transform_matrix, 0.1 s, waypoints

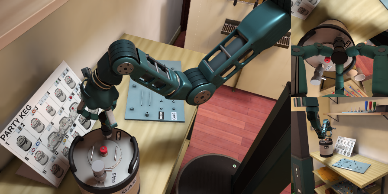R 531 237 1109, 0 -1 -100, -97 -24 1, 29, tips 0 -24 135, 20 11 135, -20 11 135. Base. Camera 321 665 1705, 14 -67 -73, -98 -20 0
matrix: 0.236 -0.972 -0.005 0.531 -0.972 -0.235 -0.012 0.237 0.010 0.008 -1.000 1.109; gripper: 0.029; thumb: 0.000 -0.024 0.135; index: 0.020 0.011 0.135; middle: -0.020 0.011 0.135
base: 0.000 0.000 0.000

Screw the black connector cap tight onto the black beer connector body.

matrix: 0.230 -0.973 0.000 0.531 -0.973 -0.230 0.002 0.237 -0.002 -0.001 -1.000 1.090; gripper: 0.014; thumb: 0.000 -0.017 0.131; index: 0.008 0.005 0.129; middle: -0.009 0.003 0.128
